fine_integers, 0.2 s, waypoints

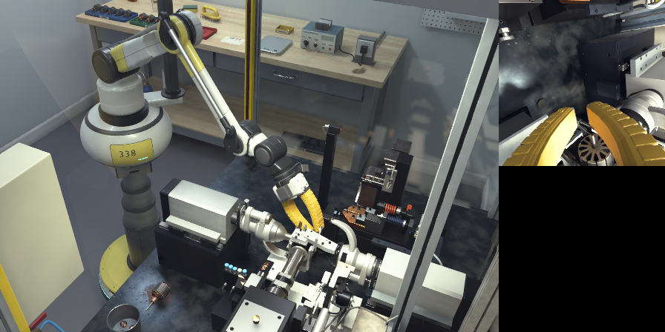R 740 435 213, 61 32 -73, 52 53 67, 15. Camera 1570 -62 1145, -76 27 -60, 32 95 2
73984,43486,21286,10691,23300,8111,1504

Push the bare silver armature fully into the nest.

73985,43477,21289,10685,23307,8104,21
